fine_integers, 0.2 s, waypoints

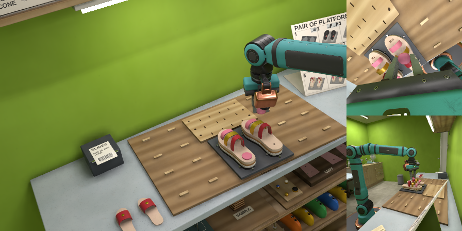R 610 -35 970, 0 0 -100, -72 -69 0, 32. Camera 15 870 1746, 62 -53 -58, -71 -69 -13
60986,-3451,96961,28875,-12340,78,3190

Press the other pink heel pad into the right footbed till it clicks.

55246,-280,95874,30388,-7938,71,2203
